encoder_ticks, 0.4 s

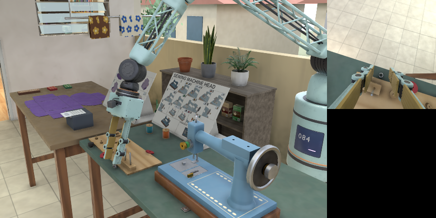R joints 26 54 93 35 21 113, 905 -353 57, 34 6 -94, 17 -99 0, 48. Torso joints 164. Base. Camera 1348 634 610, -54 -78 -32, -82 57 -1
2345,2659,3102,2444,2285,3332,48,164,0,0,2048

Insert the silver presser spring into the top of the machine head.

2345,2674,3101,2466,2270,3308,23,164,0,0,2048
